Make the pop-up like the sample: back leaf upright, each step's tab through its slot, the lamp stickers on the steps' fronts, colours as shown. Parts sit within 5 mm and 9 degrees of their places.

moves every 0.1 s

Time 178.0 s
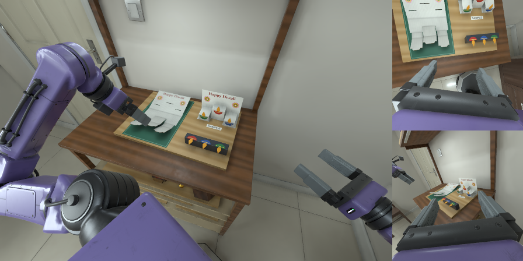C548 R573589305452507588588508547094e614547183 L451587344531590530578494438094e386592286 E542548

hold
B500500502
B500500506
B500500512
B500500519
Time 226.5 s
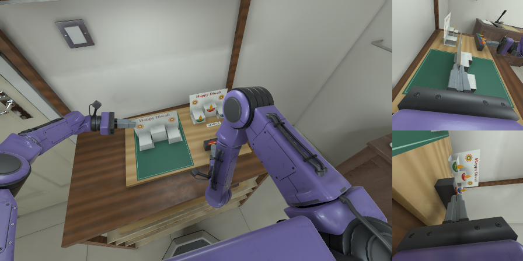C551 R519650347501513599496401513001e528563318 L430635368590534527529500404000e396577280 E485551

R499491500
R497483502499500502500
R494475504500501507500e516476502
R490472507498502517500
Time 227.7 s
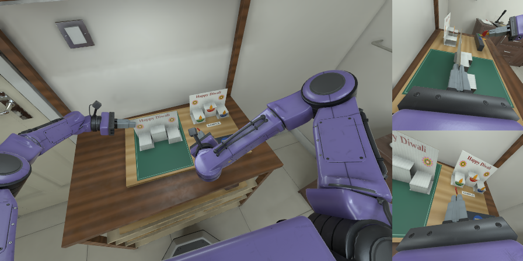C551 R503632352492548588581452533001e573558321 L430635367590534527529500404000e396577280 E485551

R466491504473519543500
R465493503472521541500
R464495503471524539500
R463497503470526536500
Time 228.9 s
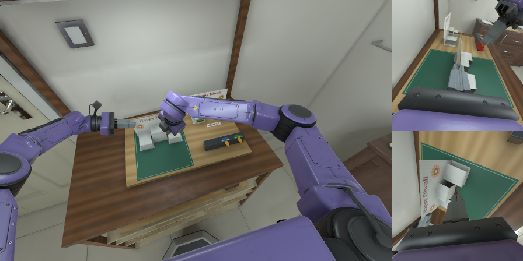C551 R469632355475593527562537431001e566584323 L430635367590534527529500404000e396577280 E485551

R471515505466538511500
R473518507467533508500
R474521508470523504500
R477523510476512502500
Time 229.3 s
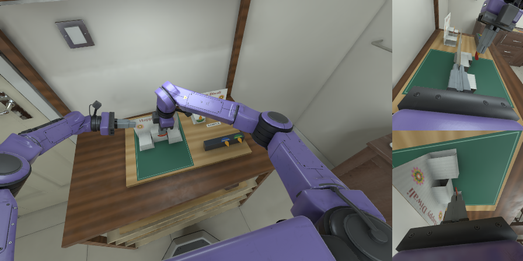C551 R460638357473596501531510405001e553590323 L430635367590534527529500404000e396577280 E485551

R482522511
R488518509494501501500
hold
R498505503
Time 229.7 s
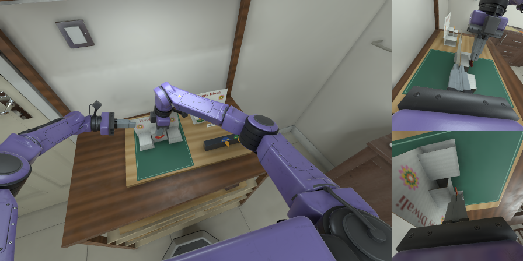C551 R456644360472596493529501404001e544592321 L430635367590534527529500404000e397577280 E485551

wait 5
R500500501
hold
hold
hold
R498500504
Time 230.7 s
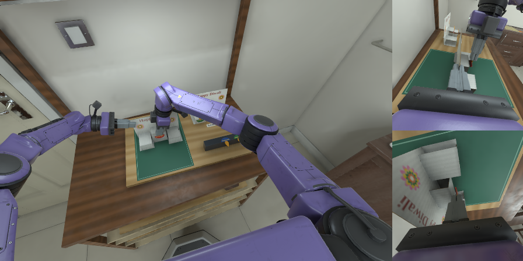C551 R456644360472596493529502404001e544592321 L430635367590534527529500404000e397577280 E485551

R496500508500500499500
R495500511
R495500511
R497500510
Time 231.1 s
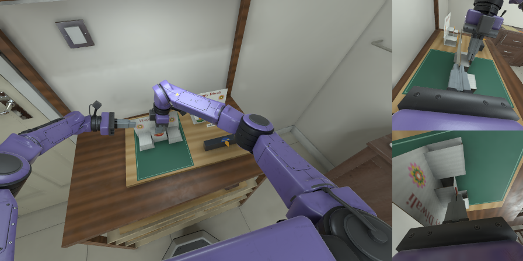C551 R455644363473596493529501404001e540591320 L430635368590534527529500404000e397577280 E485551

R497500508
hold
hold
hold
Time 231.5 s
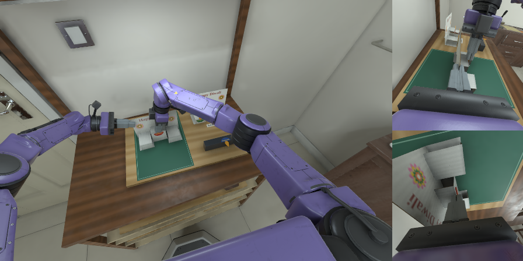C551 R454644364473596492529501404001e537590320 L429635368590534528530500405000e396577280 E485551

R499500502501500501517
hold
hold
hold
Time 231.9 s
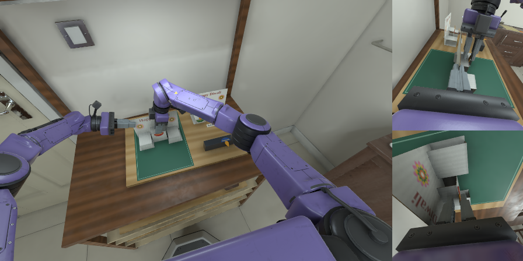C551 R454644365472596493530501404018e537590320 L430635368590534528529500404000e396577280 E485551

hold
hold
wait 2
R500493500
R501485500500500500508
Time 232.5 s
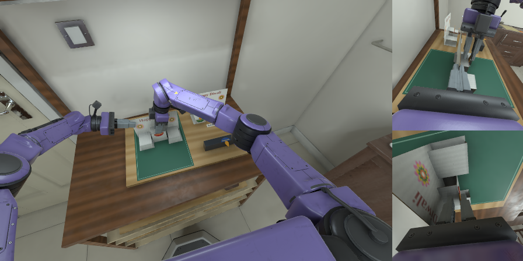C551 R454643365472596493529502404018e538590320 L430635368590534527529500404000e397577280 E485551

R504476498502500500500
R508473496506499500500
R512477495514491499500
R517484495522481498500
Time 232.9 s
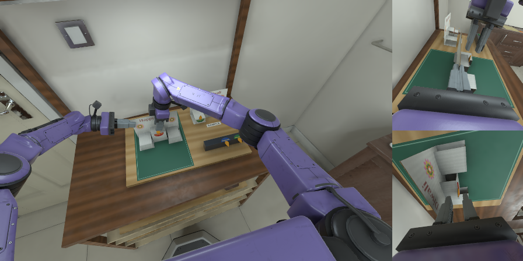C551 R456635364473596500533510406026e543587322 L430635368590534527529500404000e397577280 E485551

R521489494529471496500
R525492493534465493500
R530495492536462489500e546492502
R533496491536462486500e545489500
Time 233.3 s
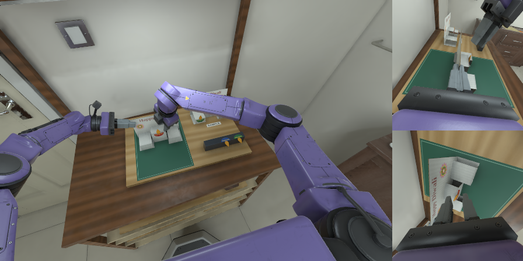C551 R465632362475593527567537435026e557584324 L430635368590534527529500404000e397577280 E485551

R536498490535463482500
R539499489535464479500
R541501488535466475500
R544502487534467473500
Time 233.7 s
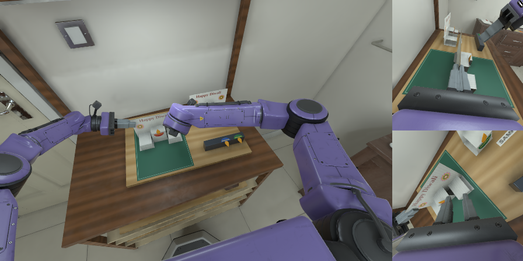C551 R477632358480582554593534483026e570579323 L430635368590534527529500404000e397577280 E485551

R545504486533469469500
R546505487532471467500
R547506487532474464500
R547506487531477462500
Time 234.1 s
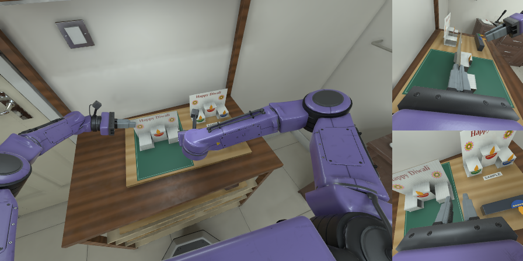C551 R492634354486564575598497521026e578570321 L430635368590534527529500404000e397577280 E485551

R548507487530480460500
R547508487529482458500
R547509488529485456500
R546510488528488454500
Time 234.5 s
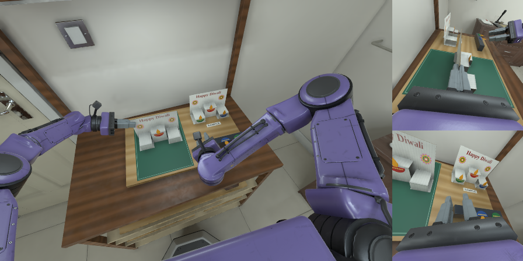C551 R507636349493541591578446531026e573560321 L430635368590534527529500404000e396577280 E485551

R545510489527491452500
R543510490526493451500
R541512491520494450500
R539515492514494450500
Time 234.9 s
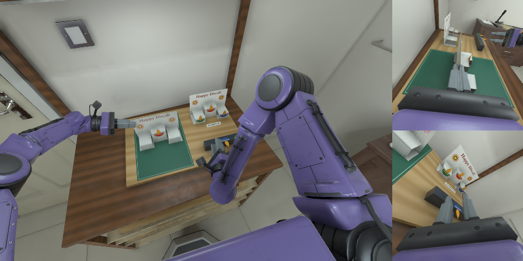C551 R522640345499518598534408517026e546555321 L430635368590534527529500404000e397577280 E485551

R537519493507495456500
R534522494504496465500
R527523496501498479500
R520522499
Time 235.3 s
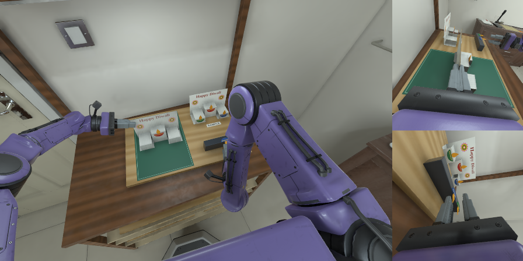C551 R532647343500513599498401513026e531561318 L430635367590534527529500404000e397577280 E485551

R512515500
R506509500500501499500
hold
hold
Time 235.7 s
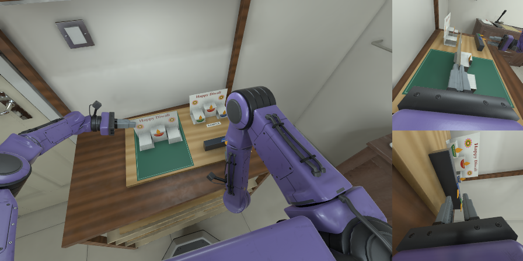C551 R534650343501513599496401513026e530565319 L430635367590534527529500404000e397577280 E485551

R500500500500500500500
hold
R500500503
R500500507
R500500513
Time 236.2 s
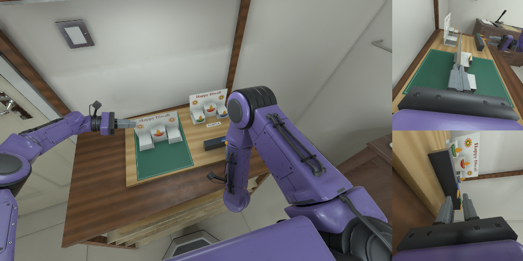C551 R534650345501513599496401513026e531565319 L430635368590534527529500404000e397577280 E485551

R500501518
R500500520
R500500519
R500500514
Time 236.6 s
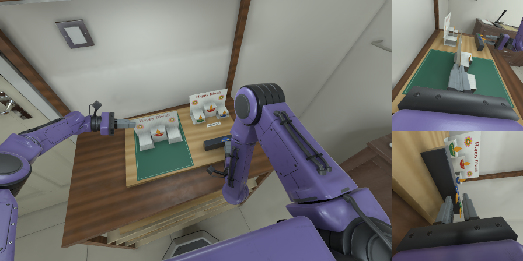C551 R534650350501513599496401513026e535563320 L430635367590534527529500404000e397577280 E485551

hold
R500500503500500500474
hold
hold
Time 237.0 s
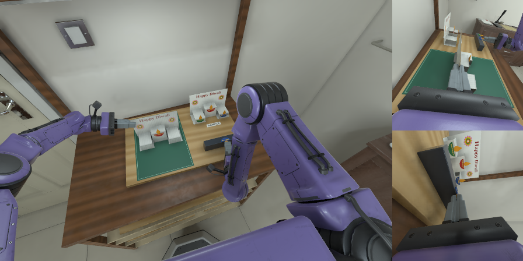C551 R534650352501513599496401513001e536563321 L430635368590534527529500404000e397577280 E485551

R499501500
R499498500
R499492501
R497483502499500502500
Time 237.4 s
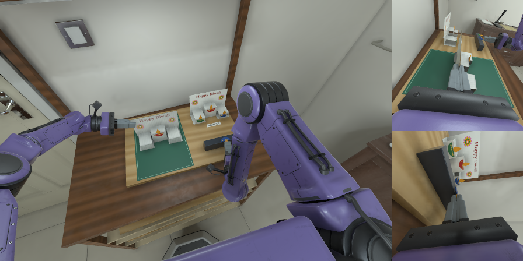C551 R534649352501513599496401513001e536562320 L430635367590534527529500404000e397577280 E485551

R494475505499500507500
R490472506498502517500
R487473506495503529500
R484477505490505540500
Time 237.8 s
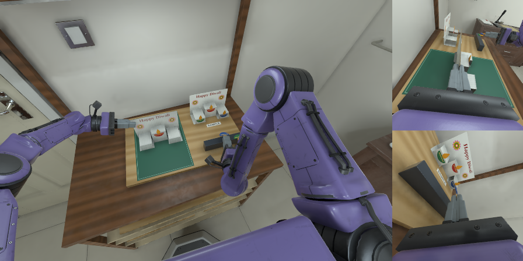C551 R531641353501517599516403516001e544553320 L430635368590534527529500404000e397577280 E485551

R480481504485506546500
R477484504481507548500
R474486503478509547500
R472488502476511546500
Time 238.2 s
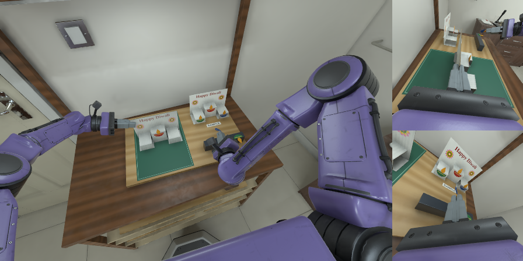C551 R524635354496536593564429530001e572549318 L430635367590534527529500404000e396577280 E485551

R470490500475513546500
R468492500474516545500
R468495500473518543500
R467497500472521541500
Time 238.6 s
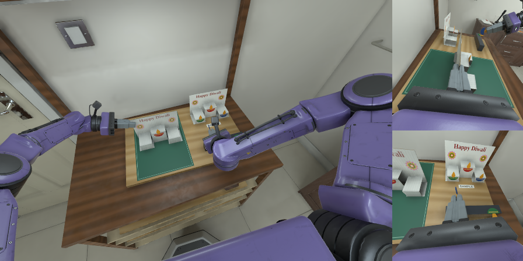C551 R514633355488558581593478529001e590555313 L430635367590534527529500404000e396577280 E485551

R466500499471523538500
R465502498470526536500
R465504498469528534500
R465506498468530532500
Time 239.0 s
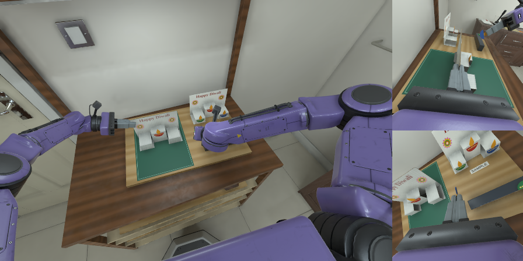C551 R503633354482576563597523500001e592562314 L430635367590534527529500404000e397577280 E485551

R465508499468532529500
R466509499467533526500
R466511499467535523500
R468512500467536521500
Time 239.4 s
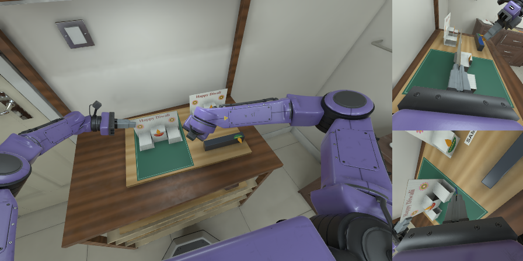C551 R492636354477589540578541453001e586568318 L430635367590534527529500404000e397577280 E485551

R469514500466537518500
R470516502466538515500
R472518502466538512500
R473521504467533508500
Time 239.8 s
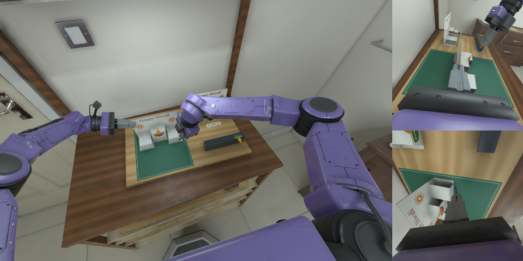C551 R482642354474595514543525413001e577576321 L430635367590534527529500404000e397577280 E485551

R475524506470522504500
R478525508476511502500
R482524509485504501500
R488518508
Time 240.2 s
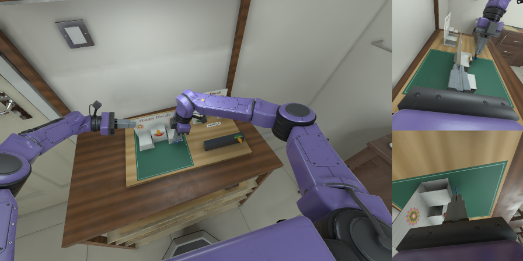C551 R475649357472596493529502404001e566583323 L430635367590534527529500404000e397577280 E485551

R494511506
hold
hold
hold
R497500504501500501500
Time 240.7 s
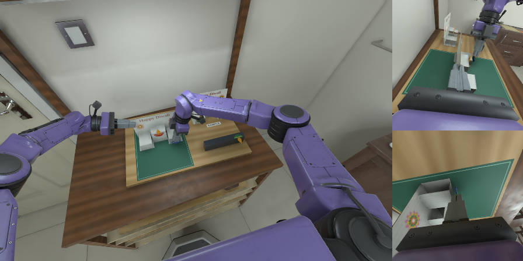C551 R474651358472596493529501404001e563585323 L430635367590534527529500404000e397577280 E485551

R495499508
R494499511
R495500511
R496500510
